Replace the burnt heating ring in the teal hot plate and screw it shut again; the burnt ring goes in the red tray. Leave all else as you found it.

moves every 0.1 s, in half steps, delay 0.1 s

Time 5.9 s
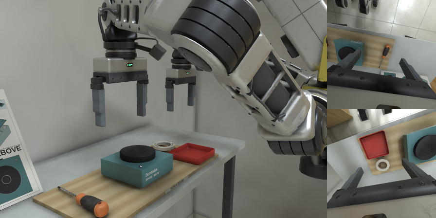C512 R514553489500600500438500422110e580510515 L475542403500600500438500422110e511500341

hold
R500496500 L500496500
R500486500e500486500 L500486500e500484500
R500470500e500468500 L500470500e500468500
R500458500e500458500 L500458500e500460500
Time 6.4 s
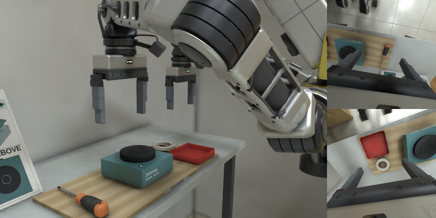C512 R514549489500600500438500422110e580506515 L475538403500600500438500422110e511496342

R500450500e501456497 L500450500e501456502
R500450500e501456497 L500450500e501456502
R500456500e500458500 L500456500e500458500
R500458500e500458500 L500460500e500458500
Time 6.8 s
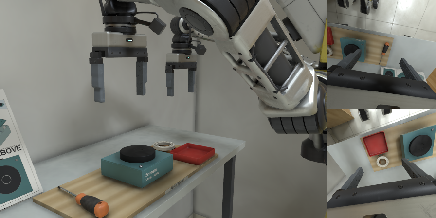C512 R514538489500600500438500422110e580497515 L475528403500600500438500422110e511487342

R500460500e500460500 L500462500e500460500
R500462500e500462500 L500462500e500462500
R500464500e500462500 L500462500e500462500
R500462500e500462500 L500462500e500460500
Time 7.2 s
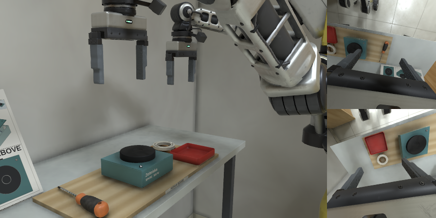C512 R514530489500600500438500422110e580488515 L475519403500600500438500422110e511478342

R500462500e500460500 L500462500e500460500
R500466500e499462503 L500466500e499464498
R500478500e500470504 L500478500e498470497
R500492500 L500492500
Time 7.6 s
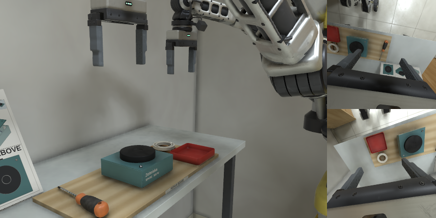C512 R514522489500600500438500422110e580480515 L475512403500600500438500422110e511470342

hold
hold
hold
hold
B500500501
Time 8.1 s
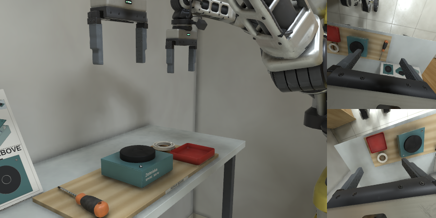C512 R514522489500600500438500422110e580480515 L475512403500600500438500422110e511470341

B500500509
B500500522
R499498498 L501500497 B500500536
B500500549
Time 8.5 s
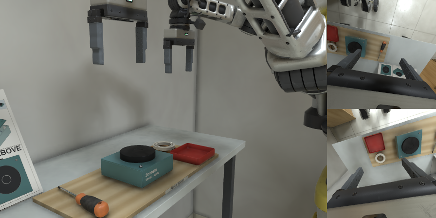C512 R509522484500600500443500418110e574480514 L476512395500600500443500418110e516470336

R499500498 L501500497 B500500559
R499500498 B500500566
B500500570
B500500572
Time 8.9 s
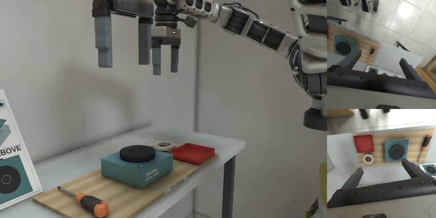C512 R498522464500600500460500408110e555480506 L483512370500600500460500408110e534470320

B500500570
B500500564
R500500500 B500500555
B500500544
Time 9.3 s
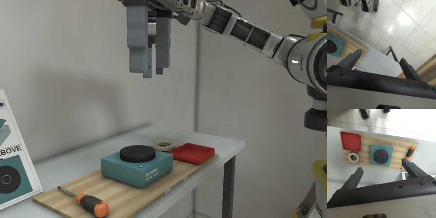C512 R491522442500600500479500402110e538480495 L495512347500600500479500402110e554470308

B500500532
R501500502 B500500518
L498500501 B503500506
R500500504 L498500504 B515500500
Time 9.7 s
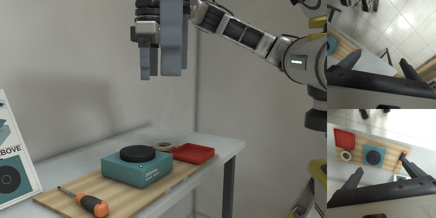C512 R489522435500600500485500401110e533480490 L499512340499600500485500401110e561470306

B530500499
B543500499
B549500500
B547500500
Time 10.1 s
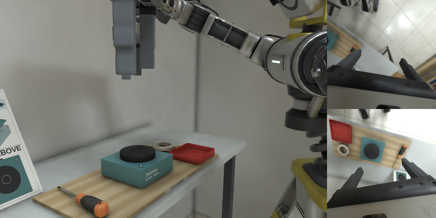C512 R472522438500600500485500401110e517480494 L482512344500600500485500401110e544470308

L502498499 B537500500
B521500500
hold
R506496498
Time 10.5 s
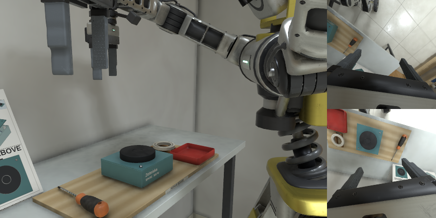C512 R461523440501600500485500401110e506480495 L471512345500600500485500401110e533470310

hold
hold
hold
hold
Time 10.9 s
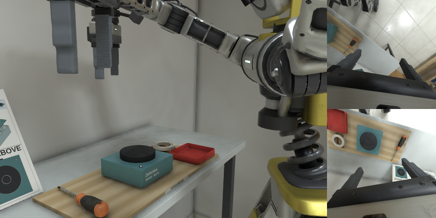C512 R462522439500600500485500401110e507480495 L472512345500600500485500401110e534470310

hold
hold
L500502496503502501500
L503504486506506501500e511512488
L505506478511510502500e519520481
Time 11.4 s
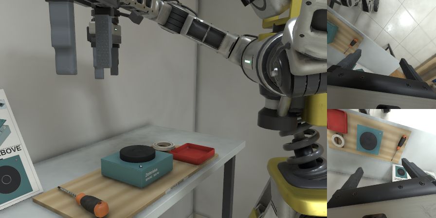C512 R462522440500600500485500401110e507480495 L472512344499600502483502402110e535471309

L506510472518514505500e525530472
L507518470523520507500e527542468
L506526472526526507500e526552467
L505532478528530510500e522568464
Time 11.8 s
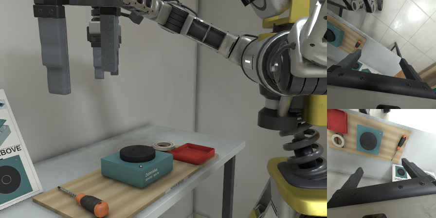C512 R462522440500600500485500401110e507480495 L474516338496598519468517407110e541480302

L501538487531536516500e519576466
L496544500535544518500e509582473
L492544517535548521500e494588480
L488544536534552523500e482588487
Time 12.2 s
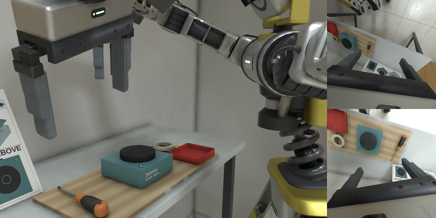C512 R462522439500600500485500401110e507480495 L473525338494589545438532429110e542499296

L484540553533554529500e472580494
Re500500500 L482534564532556532500e467578504
L481526574529556534500e457572511
L481516581526552533500e450558518
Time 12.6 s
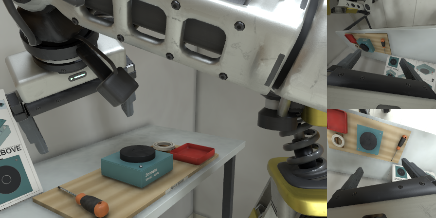C512 R462522439500600500485500401110e507480495 L469533351499574567408526470110e535516296

L485510581522548531500e454548520
L490504573518544529500e455534522
L493500564515536524500e461524520
L495498551512528519500e470518517
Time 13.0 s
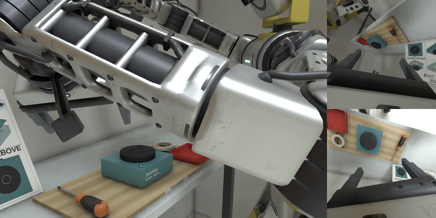C512 R462522440500600500485500401110e507479495 L466534368509565576400507506110e524524301

L498498537509518513500e477508512
L500498519505510508500
L502498506
hold
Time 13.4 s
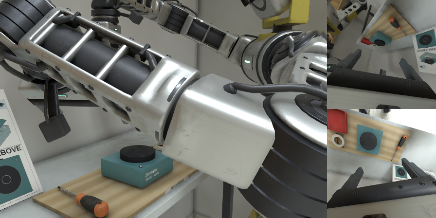C512 R462522440500600500485500401110e507480495 L466534373512562577401500515110e521526303

hold
R499502498
R496516491500504500500
R493536481500512500493 L499500498
R487562468500520500500
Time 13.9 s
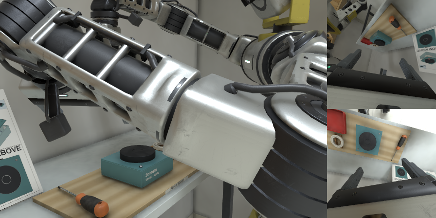C512 R461526437500600500481500402109e505481494 L466534373512562577401500515110e521526303

R481584455500528500480
R475598447500532500500
R476604444500534500486 L500500500500500500493
R476606444500534500500
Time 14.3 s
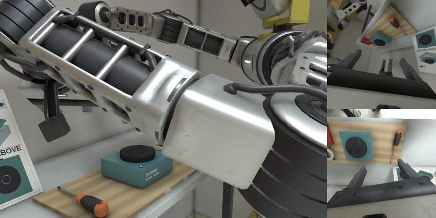C512 R457547426501600500458501409075e500491483 L466534373512562577401500515110e521526303

R476606444499534503486 L500500500500500500479
R476604444499534503500
R476600449498532501485 L500500500499500498485
R481588460498526501500
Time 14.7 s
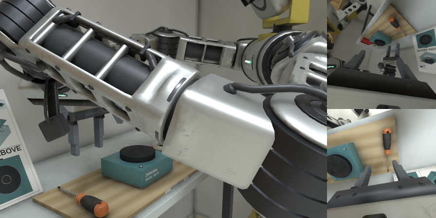C512 R451570414501600500437500423046e498505469 L466534373512562577401500515074e521526303

R487572473501516502500 L499500498500500500486
R493548485501508502500
R496526493
R497510499
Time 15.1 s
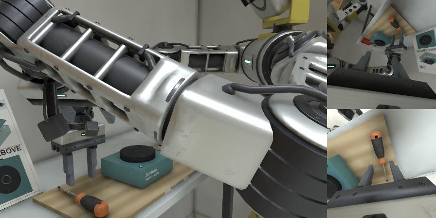C512 R450581411500600500431500428046e499513461 L466534373512562577401500515060e521526303

R500504500498500501497
hold
hold
R500498500
hold
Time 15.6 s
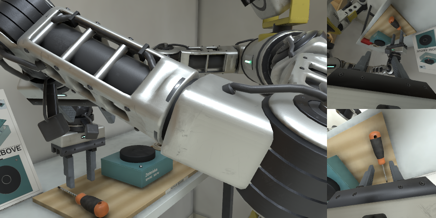C512 R450582411500600500431500428043e499513462 L466534373512562577401500515060e521526303

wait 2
R500506500
R501514502
R501524502
R501532502
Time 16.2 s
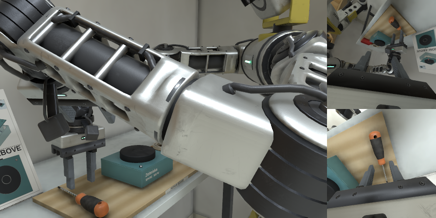C512 R450584411500600500431500428043e499515462 L466534373512562577401500515060e521526303

R500536500
R500538500
R500532500
R500524500
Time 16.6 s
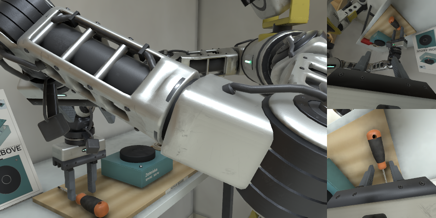C512 R450592411500600500431500428043e500519460 L466534373512562577401500515060e521526303

R500514500
R500508500
R500504500
hold
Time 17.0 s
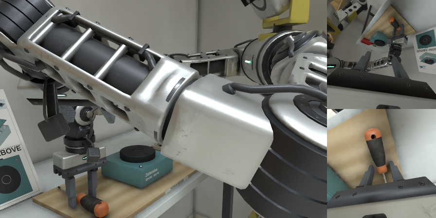C512 R450595411500600500431500428043e500521460 L466534373512562577401500515060e521526303

R500500500502500499468
hold
hold
hold
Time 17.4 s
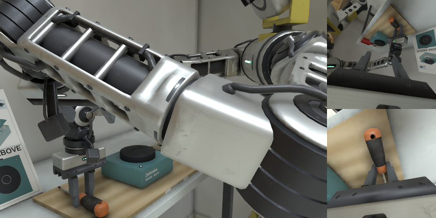C512 R450595411500600500431501428026e500521459 L466534373512562577401500515060e521526303

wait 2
R500488500
R500472500 L501500502
R501450502498502501500 L504500514
R504436507496504500500 L505502530
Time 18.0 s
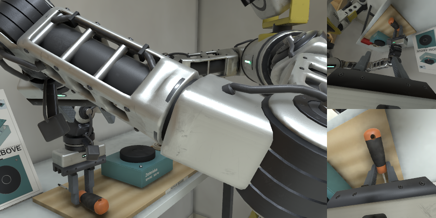C512 R450590411500600500431500428026e499517461 L466534373512562577401500515060e521526303

R514432522490514499500e488442567 L507502552e495506503
R525438536483526499500 L510502572e474514519
R539444553476538499500 L513502587
R548450564469546496500 L514502593
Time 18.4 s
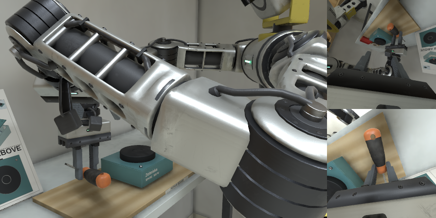C512 R454576416499600491421493439026e498505482 L468534386512562577401500515060e515529307

R553452568467550493500 L516502595
R555452567465550489500 L517502596
R553450568465550487500 L514502596
R551452569466548484500 L514502593
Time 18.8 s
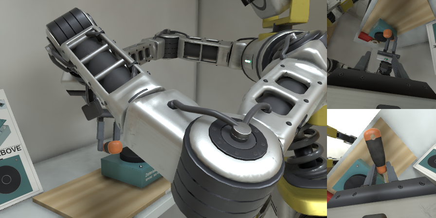C512 R466565431495594467404487475026e507500513 L472535407512562577401500515060e505534317

R549454566466544484500 L514502588
R545458559468540483500 L513502580
R534468545476530485500 L509502558e472498534
R521480529485518491500e543502537 L507502536e484496520
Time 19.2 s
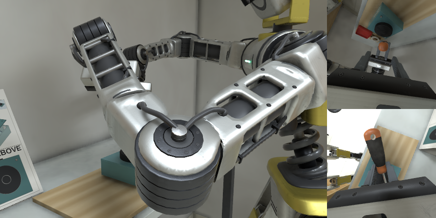C512 R476556445492584447401496509026e523502534 L475536426512563577401501515060e497535328

R510492512492508495500 L503500515
R502498503
hold
hold
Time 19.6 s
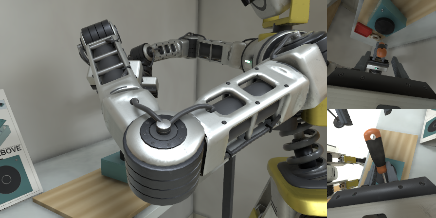C512 R478554448492582443401500515026e526502536 L475536429512562577401500515060e496535329

L500506507
L502514518
L503526531
L505534542
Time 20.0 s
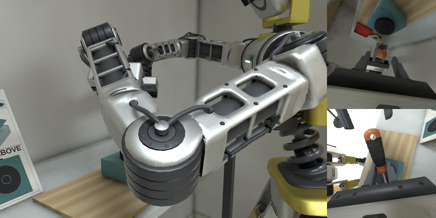C512 R478554448492582443401500515026e526502536 L475538432512562577401500515060e495537332

L507538548
L507536548
L506532539
L505524530
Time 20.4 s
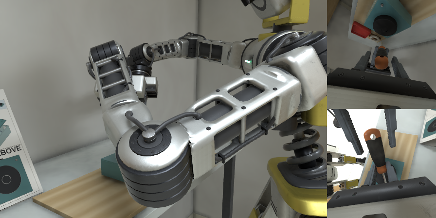C512 R478554448492582443401500515026e526502536 L477546442512562577401500515060e493541338

L502516518
L501508509
hold
L501500502
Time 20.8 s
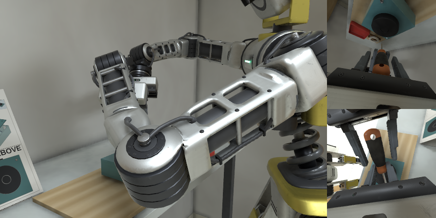C512 R478554448492582443401500515026e526502536 L477549446512562577401500515060e493542340

L500500500500500500460
L500500500500500500460
L500500500500500500460
L500500500500500500490
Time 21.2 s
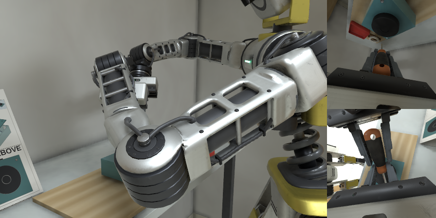C512 R478554448492582443401500515026e526502536 L477549446512562577401500515033e493542340

L500500500500500500490
L500500500500500500490
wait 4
R500500500500500500524
hold
hold
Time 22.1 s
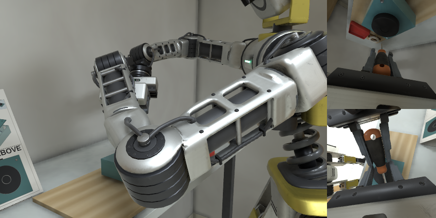C512 R478554448492582443401500515050e526502536 L477549446512562577401500515033e493542340

hold
R502494503
R502484511
R502470522
R505456534
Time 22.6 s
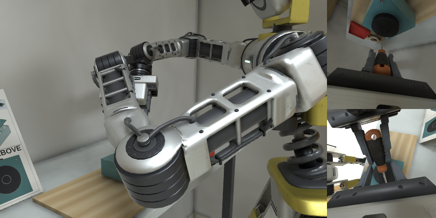C512 R478551449492582443401500515050e528501537 L477549446512562577401500515033e493542340

R512454545504496502500
R521466555510486505500
R531492563518476510500 L501498502499504506500
R540518569524466515500 L500498507494512513500
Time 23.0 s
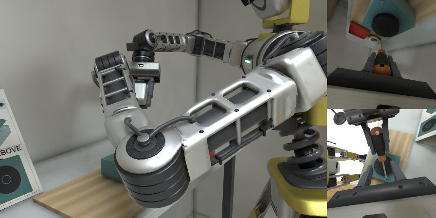C512 R481543460493584447400496508050e536499542 L477549446512563577401500515033e492542341

R546536575528458518500e546506523 L500494519488526526500
R550544577530454517500e547510522 L501492528484540541500
R552546578530454514500e549514521 L500490533480552553500
R552546578531452511500e547516517 L498488537477560557500
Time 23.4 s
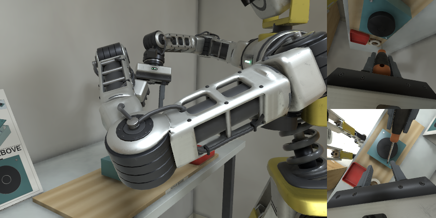C512 R492551477495593464405485474050e548502548 L477548450513573567411479539033e486535351

R551544579531450508500e550516518 L499486539475566554500
R551546579530450507500e549518514 L499486539476570551500
R549542576529452505500e551516513 L499484539475574547500
R546540568527454502500 L499484539475576542500
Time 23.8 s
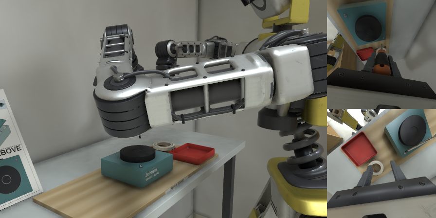C512 R503561494498599485422489438050e559506551 L477545459509588546456462581033e481521370

R538532556522462500500 L499484539473578536500
R526522540516474499500 L499484539472580530500
R514512522509486499500 L500484538471582526500
R505504508 L499486536472582520500
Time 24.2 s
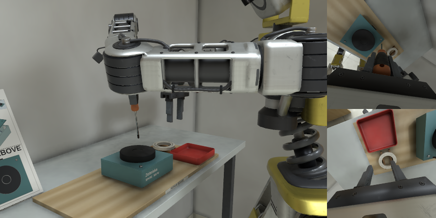C512 R510567505500600499441499420050e566508552 L477541468506598520520479596033e484508391

L499492532476570515500e536446579
R500500500500500500500 L498504523481554512500e531460556
R499500498 L497512514488536508500e521484536
L498516508495516503500
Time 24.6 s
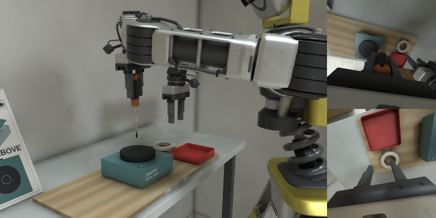C512 R511568506500600500442500419050e566509552 L477541474501600501564499577033e491501405

L499512503
L500506500500502500500
hold
hold
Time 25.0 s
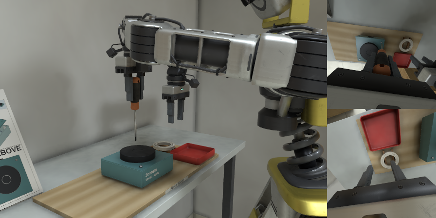C512 R511568505500600500442500419050e566509552 L476543474500600500567500574033e491501405

L499508498
L498518497502498499500
L499518498
L499514498
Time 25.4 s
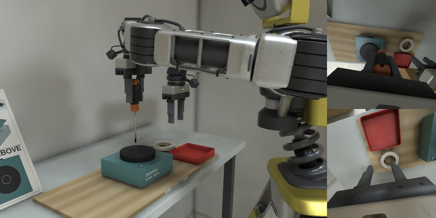C512 R511568505500600500442500419050e566509552 L476546474501600500567500574033e490503404

L500514500
L500516500498492501500
L501512502500452500500
L501510502500410500500
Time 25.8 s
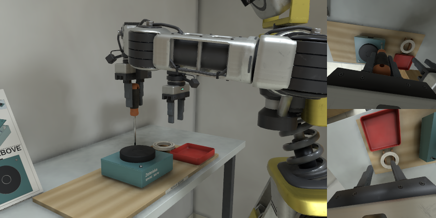C512 R511568505500600500442500419050e566509552 L476548474500600500561500579033e490504404

L499510503499390498500e501502502
L499510503499384498500e501500502
L499510503500384500500e499502503
L499510503500386500500e499504503
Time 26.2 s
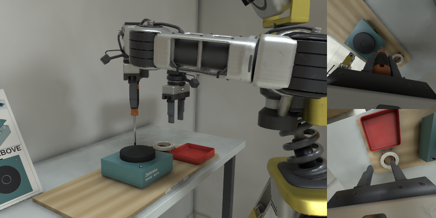C512 R511568505500600500442500419050e566509552 L476548474500600500484500599033e490504405

L499510503500384500500e499504503
L498510504500384500500e500504500
L497510502500386500500e499504503
L497510502500384500500e499504503
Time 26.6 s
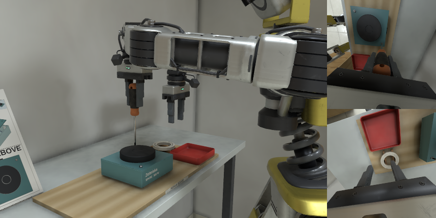C512 R511567505500600500442500419050e566508552 L476548475500600500414500551033e491504405

L497510502500384500500e499504503
L497508502500384500500e499504503
L496508500500384500500e498504501
L497508499500384500500e497504499
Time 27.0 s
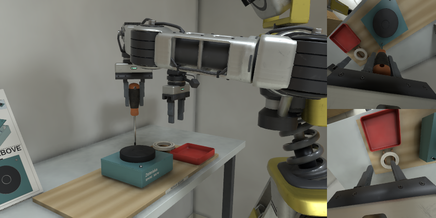C512 R511568505500600500442500419050e566509552 L476548475500600500406500467033e491504405

L497508499500386500500e497504499
L497508499498386501500e500502496
L497508499500384500500e497504499
L499508498500384500500e497502495
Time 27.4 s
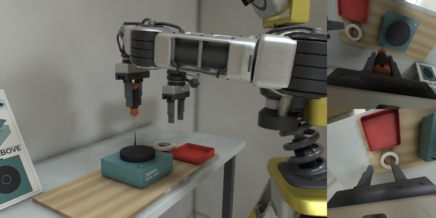C512 R511568505500600500442500419050e566508552 L475548475500600500464500407033e491504405

L499508498500384500500
L499508498500384500500
L499508498499386498500
L499506498499394498500
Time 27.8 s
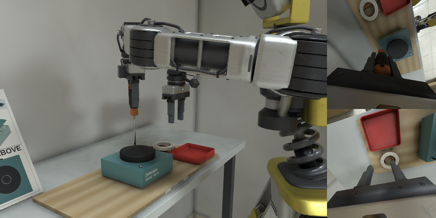C512 R511568505500600500442500419050e566509552 L475547474500600500548500412033e490504404

L499500498500432500500e498494501
L500494500500482500500
L500492500500544500500
L499494503501592502500
